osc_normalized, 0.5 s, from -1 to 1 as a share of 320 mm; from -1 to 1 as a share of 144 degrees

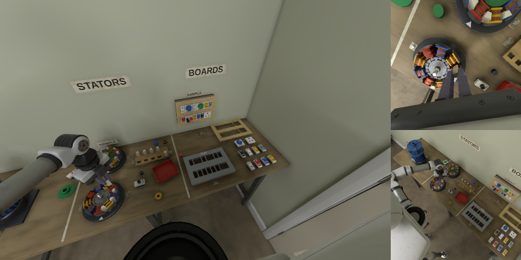R 630 244 96, 0 0 -100, 77 -64 0, 11. Base. Camera 249 -26 641, 69 -23 -68, -32 -95 0

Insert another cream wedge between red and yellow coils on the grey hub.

[0.001, 0.000, -0.073, 0.003, -0.001, 0.001, 1.00, 0.000, 0.000, 0.000]
